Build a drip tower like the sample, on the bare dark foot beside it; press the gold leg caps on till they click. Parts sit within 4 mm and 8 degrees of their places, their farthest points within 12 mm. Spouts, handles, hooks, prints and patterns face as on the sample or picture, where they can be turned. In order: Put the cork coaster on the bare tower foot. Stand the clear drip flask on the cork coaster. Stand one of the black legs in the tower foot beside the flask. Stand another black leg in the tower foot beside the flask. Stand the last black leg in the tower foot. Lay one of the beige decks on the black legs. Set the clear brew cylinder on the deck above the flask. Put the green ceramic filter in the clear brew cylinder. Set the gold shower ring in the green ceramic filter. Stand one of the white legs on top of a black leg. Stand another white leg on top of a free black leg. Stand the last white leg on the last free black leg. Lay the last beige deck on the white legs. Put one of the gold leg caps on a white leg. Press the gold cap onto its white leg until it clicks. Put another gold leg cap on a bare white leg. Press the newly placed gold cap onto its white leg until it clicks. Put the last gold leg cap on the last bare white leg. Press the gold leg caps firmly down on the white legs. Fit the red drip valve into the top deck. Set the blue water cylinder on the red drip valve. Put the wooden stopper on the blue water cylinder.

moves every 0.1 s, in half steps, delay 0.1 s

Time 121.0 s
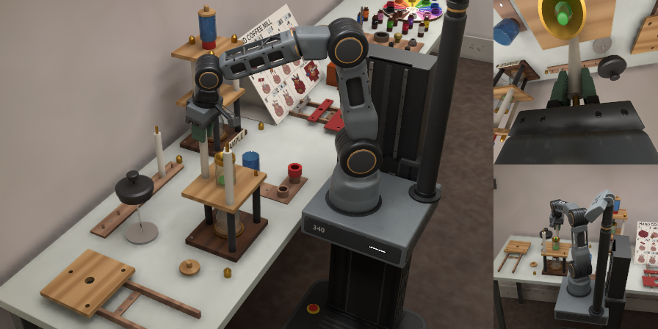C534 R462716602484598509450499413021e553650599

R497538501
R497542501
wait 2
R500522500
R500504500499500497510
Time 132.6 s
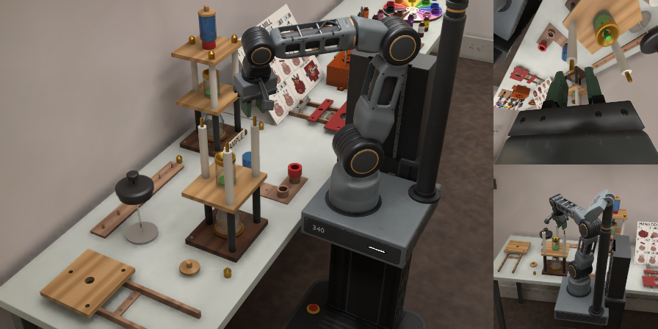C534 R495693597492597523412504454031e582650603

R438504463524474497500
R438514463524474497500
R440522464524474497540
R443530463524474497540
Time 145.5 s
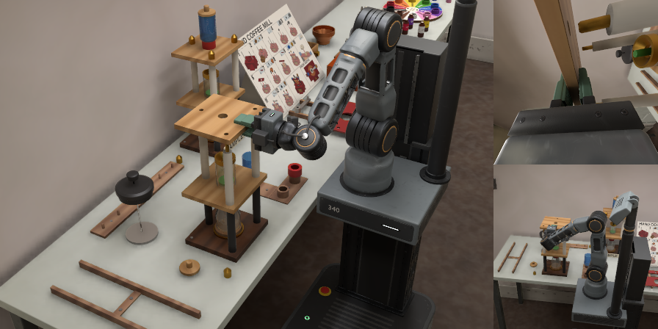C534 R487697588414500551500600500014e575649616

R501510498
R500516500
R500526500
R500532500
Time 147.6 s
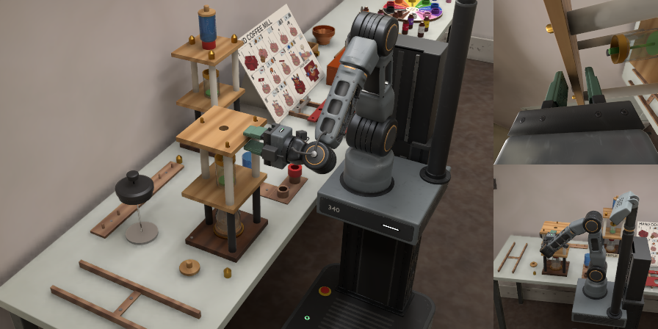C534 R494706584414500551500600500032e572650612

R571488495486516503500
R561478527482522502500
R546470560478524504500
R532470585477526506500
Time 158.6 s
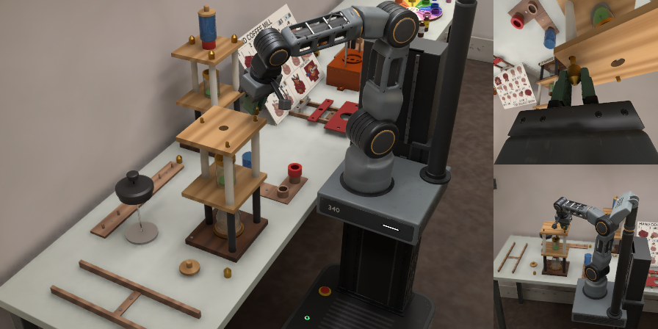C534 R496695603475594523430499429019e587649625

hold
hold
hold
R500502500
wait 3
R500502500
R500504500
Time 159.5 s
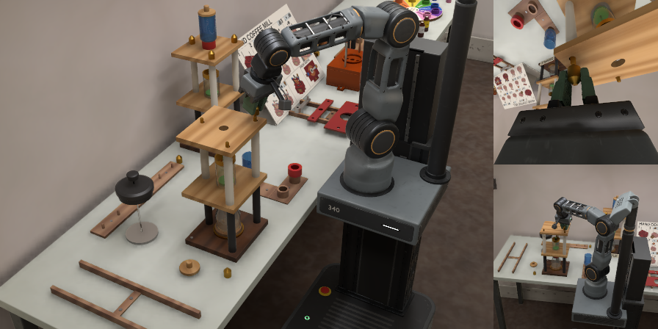C534 R496696603475594523430499429019e587649625

R500506500
R500510500
R500512500
R500510500
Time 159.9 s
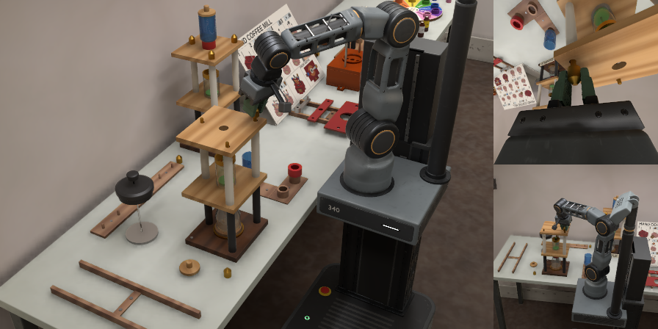C534 R496698603475594524430499429019e587649625

R500506500
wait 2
R500502500
R500494500
R500488500
R500486500
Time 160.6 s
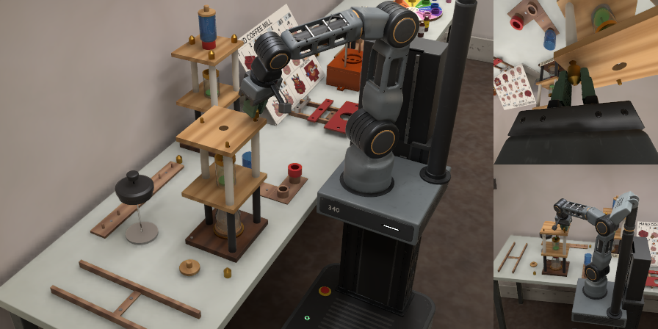C534 R496697603475594524430499429019e587649625

hold
hold
hold
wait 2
R500506500502500501500
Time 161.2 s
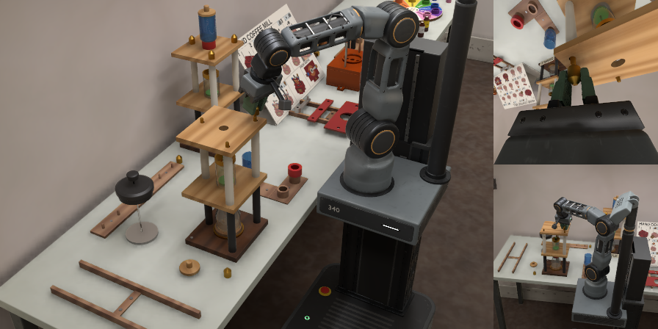C534 R496696603475594523430499429019e587649625

R500510500
R500512500
R500510500
R500506500
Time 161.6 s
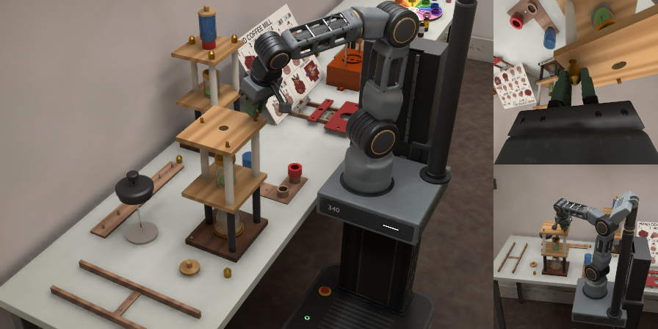C534 R496697603474594524430499429019e587649625

hold
hold
R500512500
R500520500
hold
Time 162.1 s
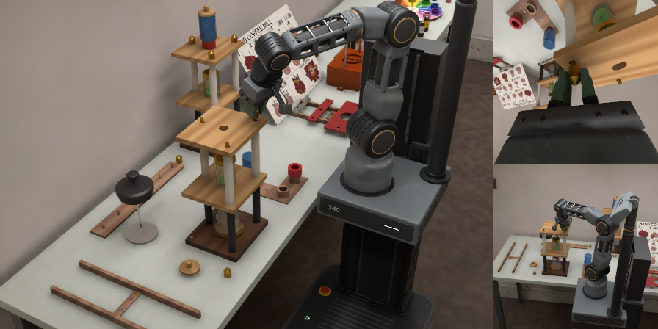C534 R496698603473593524430498429019e587649625

R498520499499500497510
hold
hold
hold
hold
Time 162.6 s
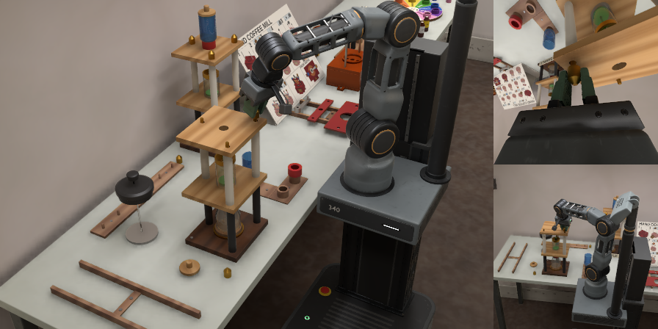C534 R496698603473593524430498429019e587649625

hold
R503496499
R505484496
R507472493500500500471
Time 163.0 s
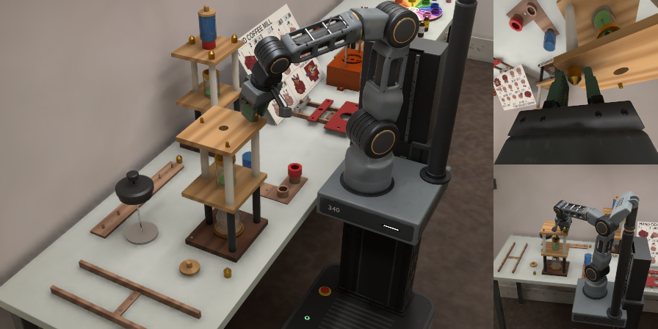C534 R496700603474594524430499429029e587649625

R507472493498500499500
R506482495496500495500
R502492497491500489500
R501500498485500483500
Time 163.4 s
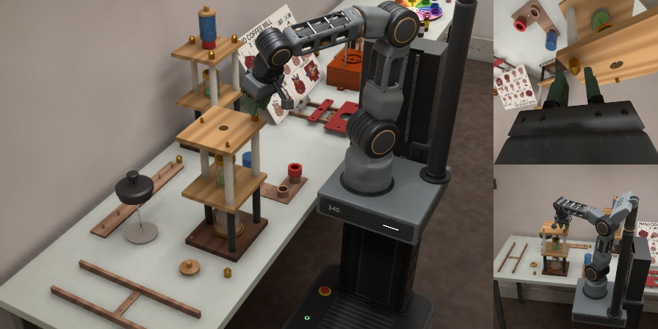C534 R498695602477595522430499429029e587649625

R500502500484500484500
R498502499488500489500
R500502500495500494500
R500506500
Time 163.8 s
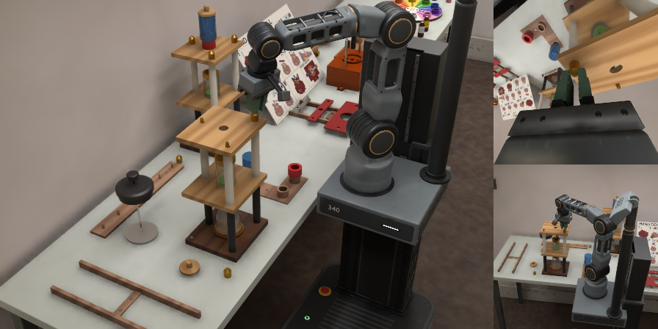C534 R497695602486598512430499429008e585649623

R500512500
R500518500
R500520500
R500526500
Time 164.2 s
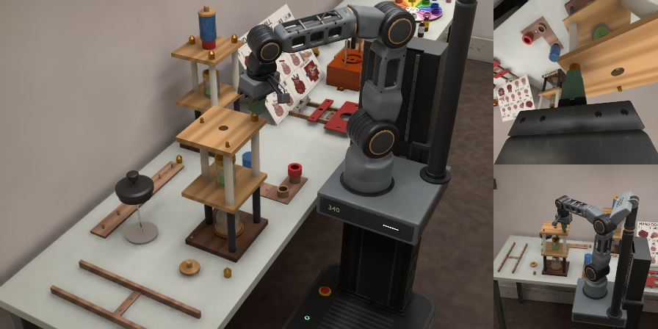C534 R498697602487598512430499429000e584649623

R497530501
R496532502
R497536501
R499538502
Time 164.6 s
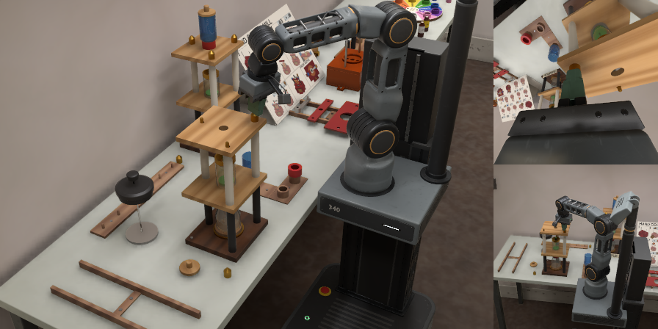C534 R498697602485598512430498429000e585649623

R499540502
hold
hold
R497542501
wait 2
R497524501
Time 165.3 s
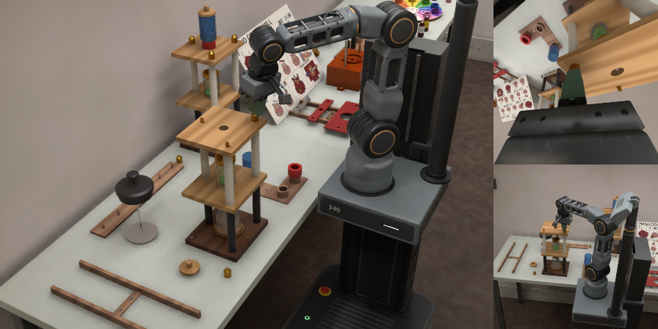C534 R498697602485598512430497429000e585649624

R500504500
R500490500
R503480495
R516484477500502500500
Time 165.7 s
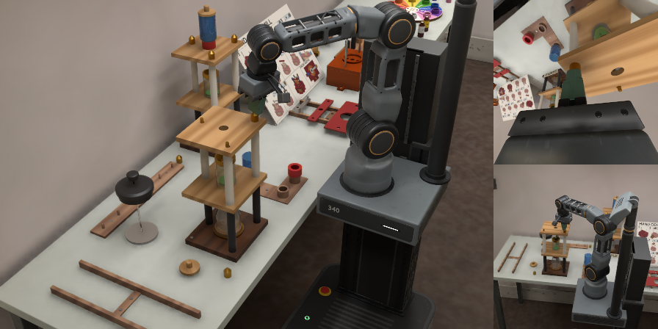C534 R498696602487598512430499429000e584649623

R527498453500504500500
R532518432502516501500
R532538420503528502536
R523554416505530503500
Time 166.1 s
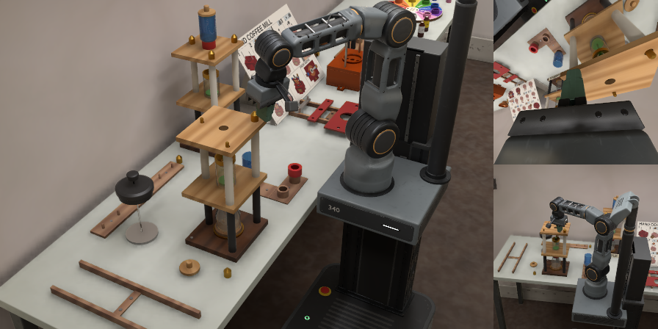C534 R504697590487598514424500436000e584649624

R514564420505530503500
R502574426503524502500
R492582434503518502500
R482586442505510503500
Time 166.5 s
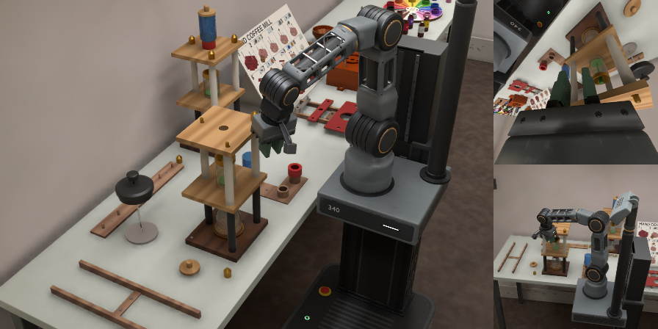C534 R506712572489597521412500452027e576649619

R474590449505504503500
R468592454503496502500
R462594460503490502500
R460592466504482505500
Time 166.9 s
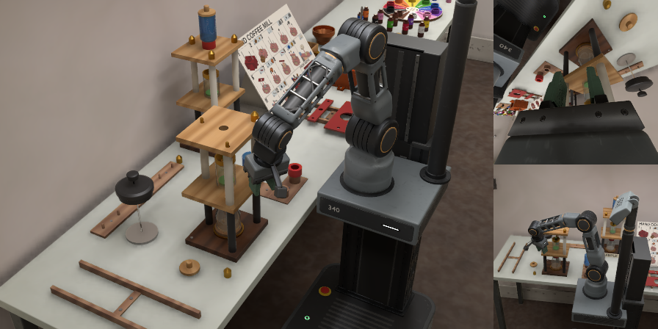C534 R500732561487596525412500453036e564652606

R457594471504476505500
R455596474505470503500
R453596477504470505500
R453596480502474504500
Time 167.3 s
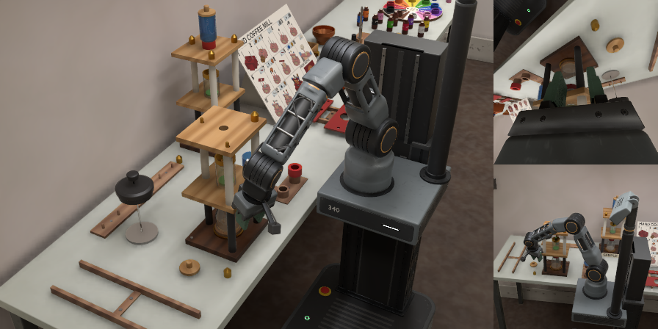C534 R491753555480595526422500437036e553659594

R454596483501482503500
R453594487499490502500
R456590490
R467572495
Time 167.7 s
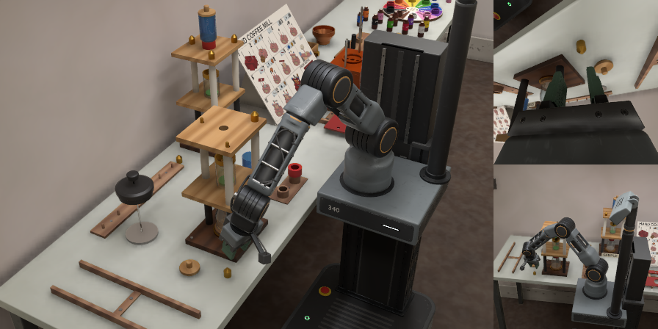C534 R481774552476594524429500429036e541669585

R478548500500500500500
R489522502
hold
R500500500
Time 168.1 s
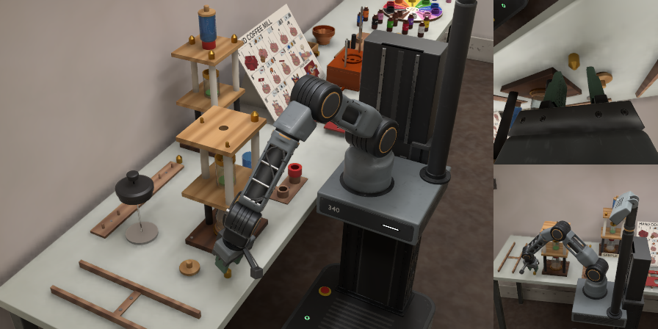C534 R477782551476594524429500429036e535677581

hold
R499502502
R498512503
R495522507
R492532509
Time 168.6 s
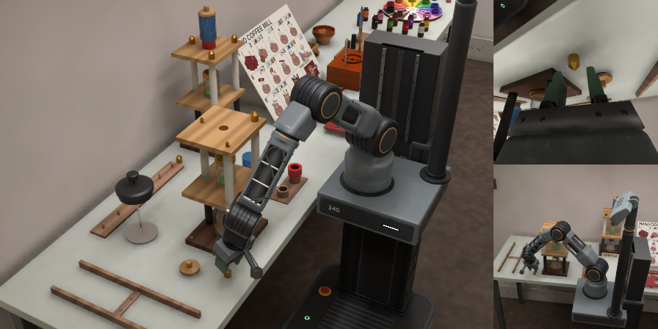C534 R477783552476594524430500429036e535677581

R490536510
R493528507
R497518505
R498508503
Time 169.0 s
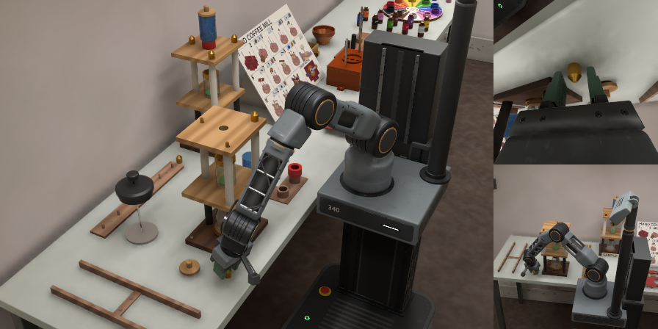C534 R475790553476594524430500429036e531681579

hold
hold
R501500498500500500464
hold
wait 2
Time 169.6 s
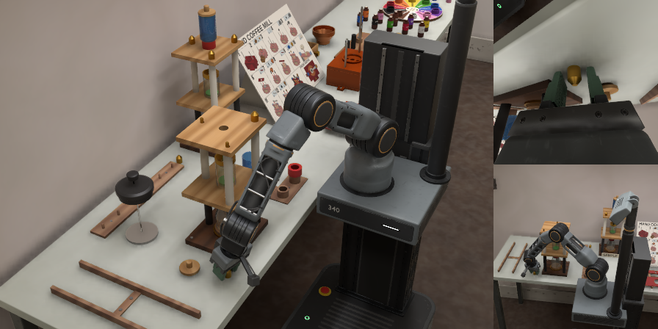C534 R475791554476594524430500429036e531682579

hold
hold
hold
hold
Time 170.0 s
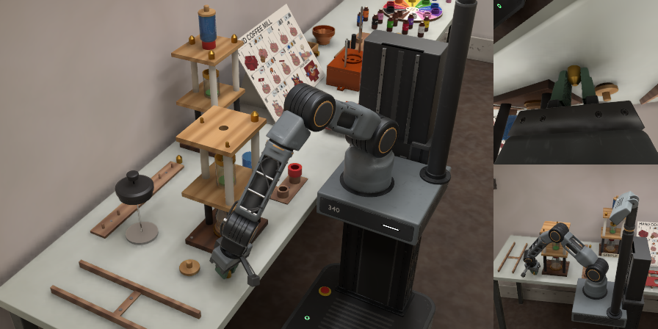C534 R475791554476594524430500429019e531682579

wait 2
R500486500
R503468499500502500500
R513444495500506500500
R522426489500510500500
